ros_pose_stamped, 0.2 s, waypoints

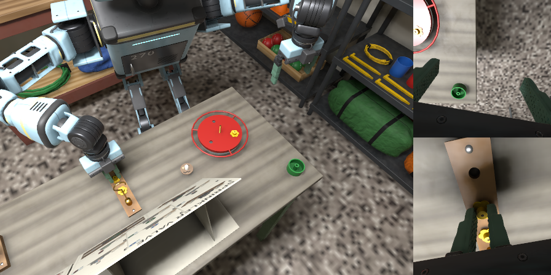R 533 -277 27, 17 5 -98, -26 97 1, 15. L 518 328 241, 0 0 -100, 0 100 0, 110. Base. Camera 1002 -168 833, -51 23 -83, 39 92 1
right_pose: {position: {x: 0.5329, y: -0.2773, z: 0.0269}, orientation: {x: -0.129, y: 0.988, z: 0.016, w: 0.086}}
right_gripper: {position: 0.0154}
left_pose: {position: {x: 0.5183, y: 0.3276, z: 0.2405}, orientation: {x: 0.000, y: -1.000, z: 0.000, w: 0.000}}
left_gripper: {position: 0.1100}
base: {forward: 0.0000, left: 0.0000, turn_left: 0.000}

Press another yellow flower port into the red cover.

right_pose: {position: {x: 0.5329, y: -0.2773, z: 0.0272}, orientation: {x: -0.129, y: 0.988, z: 0.017, w: 0.086}}
right_gripper: {position: 0.0003}
left_pose: {position: {x: 0.5184, y: 0.3274, z: 0.2404}, orientation: {x: 0.000, y: -1.000, z: 0.000, w: 0.000}}
